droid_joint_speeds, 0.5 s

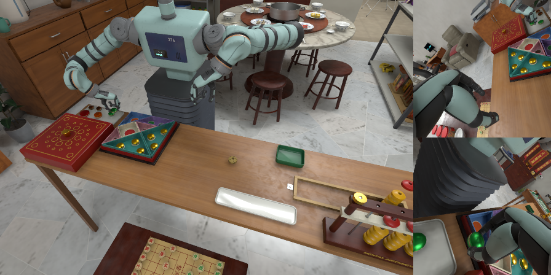R joints 36 57 -26 118 -117 110 78, 358 -194 84, 0 0 -100, -50 87 0, 15, tips 13 20 104, 13 58 105, 5 37 55. L joints 70 100 -43 113 140 -74 1, 457 293 302, 0 0 -100, -61 80 0, 23, tips 13 -14 104, 12 -65 105, 5 -36 62. Torso joints 198. Base. Camera 1030 500 727, -68 -23 -70, -32 95 -1

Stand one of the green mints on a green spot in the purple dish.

[0.35, -0.66, -0.41, 0.07, -0.44, -0.05, 0.69, 1.00, 0.000, 0.000, 0.000, 0.000, 0.000, 0.000, 0.000, 0.000, 0.000, 0.00, 0.00, 0.00, 0.00, 0.00, 0.01, 0.00, 0.71, 0.000, 0.000, 0.000, 0.000, 0.000, 0.000, 0.000, 0.000, 0.000, 0.001, 0.000, 0.000, 0.000]
